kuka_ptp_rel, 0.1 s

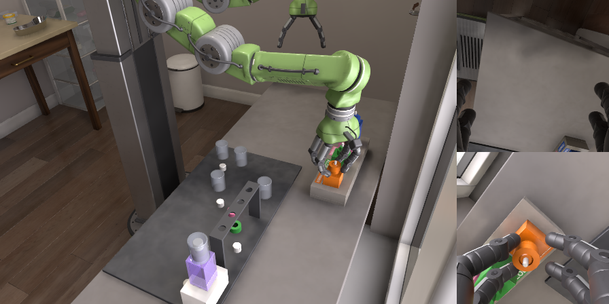R joints 11 32 16 48 141 120 -87, 615 -296 845, -1 3 -100, -82 -58 0, 25, tips 18 -20 146, 18 21 146, -18 21 147, -18 -24 147. L joints 13 -34 80 68 128 152 -62, 428 233 944, 3 -17 -99, 99 17 0, 126, tips 18 74 147, 18 -74 147, -18 -74 147, -18 74 147. Torso joints 744. Base. Camera 662 -1070 1453, -31 74 -59, 94 34 -6

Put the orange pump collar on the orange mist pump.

R: PTP_REL {A1 -0.20, A2 -0.66, A3 1.24, A4 -0.58, A5 0.16, A6 -0.52, A7 -11.16}
R: GRIP(12.7)
R: SET_thumb({thumb_x 0.0, thumb_y 4.8, thumb_z -1.5})
R: SET_index({index_x 0.0, index_y -6.7, index_z -2.0})
R: SET_middle({middle_x 0.0, middle_y -6.5, middle_z -2.0})
R: SET_ring({ring_x 0.0, ring_y 7.1, ring_z -2.1})
